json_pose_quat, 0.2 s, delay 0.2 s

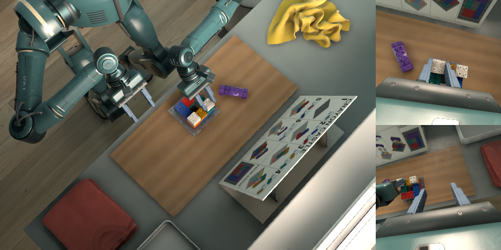R 437 -154 196, 62 2 -78, 3 -100 0, 60. L 526 38 88, 58 1 -81, 2 -100 0, 30. Base. Camera 951 -405 1711, -24 20 -95, 68 74 -2
{"right": {"position": [0.437, -0.154, 0.196], "rotation": [0.006, -0.944, -0.016, -0.328], "gripper": 0.060}, "left": {"position": [0.526, 0.038, 0.088], "rotation": [0.003, -0.952, -0.011, -0.307], "gripper": 0.030}, "base": [0.000, 0.000, 0.000]}

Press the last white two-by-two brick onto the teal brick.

{"left": {"position": [0.528, 0.038, 0.081], "rotation": [0.005, -0.952, -0.016, -0.307], "gripper": 0.020}}
